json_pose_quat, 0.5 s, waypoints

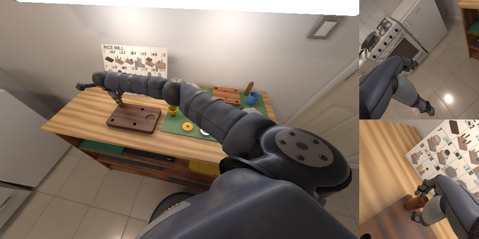R 742 -39 84, 0 -1 -100, 96 -28 0, 37, tips 15 21 124, 24 72 125, 7 73 125, -10 40 64, -22 40 57. L 300 500 200, 0 0 -100, -88 -48 0, 96, tips 15 12 123, 21 -106 124, 4 -106 125, -13 -107 122, -28 -104 102. Base. Head -34 52. Camera 113 -42 556, 52 -35 -78, -56 -83 0
{"right": {"position": [0.742, -0.039, 0.084], "rotation": [0.003, 0.799, 0.602, -0.005], "gripper": 0.037, "thumb": [0.015, 0.021, 0.124], "index": [0.024, 0.072, 0.125], "middle": [0.007, 0.073, 0.125], "ring": [-0.010, 0.040, 0.064], "little": [-0.022, 0.040, 0.057]}, "left": {"position": [0.300, 0.500, 0.200], "rotation": [0.002, 0.861, -0.509, 0.000], "gripper": 0.096, "thumb": [0.015, 0.012, 0.123], "index": [0.021, -0.106, 0.124], "middle": [0.004, -0.106, 0.125], "ring": [-0.013, -0.107, 0.122], "little": [-0.028, -0.104, 0.102]}, "base": [0.000, 0.000, 0.000], "head": [-0.589, 0.900]}

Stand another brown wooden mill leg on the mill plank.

{"right": {"position": [0.741, -0.040, 0.115], "rotation": [-0.001, 0.799, 0.602, -0.003], "gripper": 0.040, "thumb": [0.016, 0.021, 0.124], "index": [0.024, 0.074, 0.125], "middle": [0.007, 0.075, 0.125], "ring": [-0.010, 0.040, 0.066], "little": [-0.021, 0.039, 0.060]}}
